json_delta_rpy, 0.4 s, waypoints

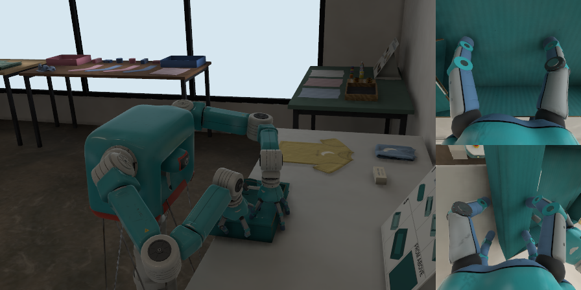R 378 -121 52, 1 44 -90, 73 61 31, 79, tips 0 -46 123, 45 0 123, 0 46 123, -47 0 123. L 456 6 11, -1 0 -100, -69 72 1, 126, tips 0 74 123, 74 0 123, 0 -73 123, -73 0 123. Base. Camera 689 -1294 781, -28 89 -35, 96 28 -4

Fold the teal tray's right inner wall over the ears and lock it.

{"right": {"position": {"x": 0.8, "y": -1.4, "z": 3.0}, "rotation": {"roll": -0.5, "pitch": 0.2, "yaw": 0.0}, "grip": 0.58, "thumb": {"thumb_x": 0.0, "thumb_y": -0.2, "thumb_z": 0.0}, "index": {"index_x": -2.5, "index_y": 0.0, "index_z": 0.6}, "middle": {"middle_x": 0.0, "middle_y": -5.9, "middle_z": 0.8}, "ring": {"ring_x": -0.7, "ring_y": 0.0, "ring_z": -0.1}}, "left": {"position": {"x": -1.2, "y": 0.0, "z": -7.3}, "rotation": {"roll": 0.4, "pitch": -0.5, "yaw": 0.0}, "grip": 0.94, "thumb": {"thumb_x": 0.0, "thumb_y": -3.1, "thumb_z": 1.2}, "index": {"index_x": -3.0, "index_y": 0.0, "index_z": 1.0}, "middle": {"middle_x": 0.0, "middle_y": 2.8, "middle_z": 0.9}, "ring": {"ring_x": 0.1, "ring_y": 0.0, "ring_z": 0.4}}, "base": {"forward": 0.1, "left": 0.0, "turn_left": 0.0}}
